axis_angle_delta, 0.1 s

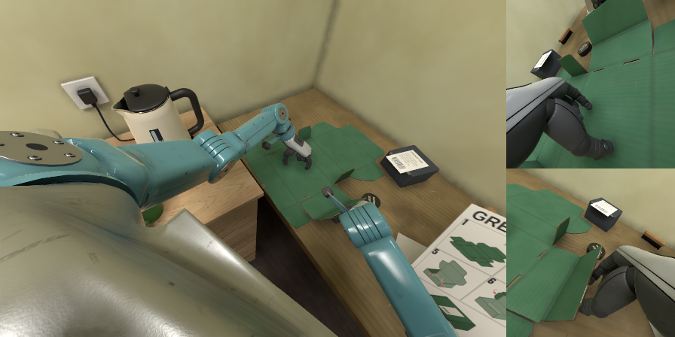R 452 -11 62, 5 28 -96, 88 -46 -8, 17, tips 16 24 125, 15 69 126, 7 44 74. L 572 207 17, 2 0 -100, -36 93 -1, 43, tips 17 -7 124, 15 -86 126, 6 -43 74. Base. Head 38 53. Camera 103 45 618, 47 37 -80, 62 -78 0

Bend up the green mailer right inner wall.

right position: -2.2 -2.3 0.7; rotation: -0.86 0.49 0.09 5.4; gripper: 1.7; thumb: 0.1 0.0 0.0; index: 0.0 0.0 0.0; middle: 0.0 0.0 0.0
left position: -0.4 0.0 -1.2; rotation: 0.68 0.71 0.15 1.2; gripper: 4.5; thumb: 0.2 -0.1 0.0; index: 0.0 -0.5 0.0; middle: 0.0 0.0 0.0
base: 0.0 0.0 0.0
head: -0.1 0.0
